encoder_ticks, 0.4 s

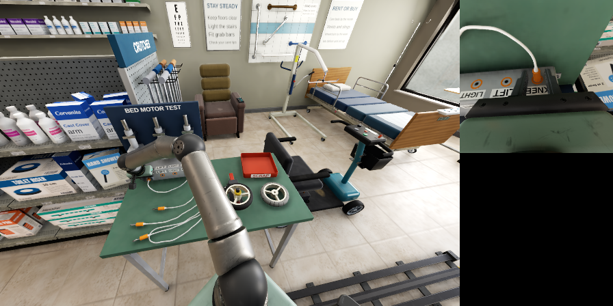R joints 22 59 46 78 -71 54 81, 734 -7 52, 33 -23 -91, 58 82 0, 33. Torso joints 531. Base. Camera -6 89 705, 55 -55 -62, -71 -71 0
2298,2718,2567,2937,1238,2665,2967,33,531,0,0,2048

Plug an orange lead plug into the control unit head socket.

2365,2611,2583,3088,1261,2646,3016,33,531,0,0,2048
